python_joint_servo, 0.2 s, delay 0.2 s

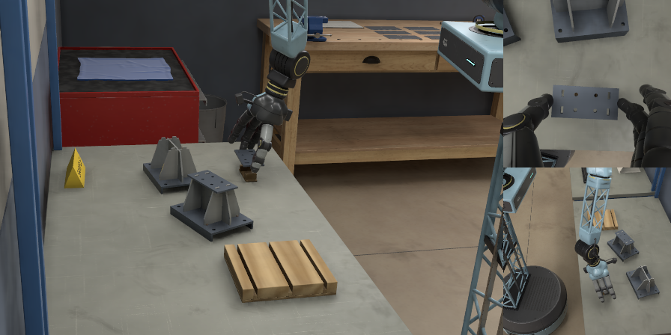R joints 2 66 -28 117 -60 -37 126, 614 -220 65, 33 6 -94, 24 -97 2, 115, tips 0 -73 176, 30 98 174, 0 65 178, -30 99 175. Torso joints 783. Camera 634 1541 722, -1 -93 -37, -100 -1 5
arm.servo_j([0.036, 1.145, -0.485, 2.044, -1.052, -0.654, 2.196])
arm.gripper.move(0.115)
arm.move_thumb(0.000, -0.073, 0.176)
arm.move_index(0.030, 0.098, 0.174)
arm.move_middle(0.000, 0.065, 0.178)
arm.move_ring(-0.030, 0.099, 0.175)
torso.move(0.783)

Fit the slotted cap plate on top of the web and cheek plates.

arm.servo_j([0.029, 0.983, -0.483, 2.055, -1.294, -0.569, 2.388])
arm.gripper.move(0.100)
arm.move_thumb(0.000, -0.061, 0.178)
arm.move_index(0.030, 0.096, 0.176)
arm.move_middle(0.000, 0.049, 0.179)
arm.move_ring(-0.030, 0.094, 0.176)
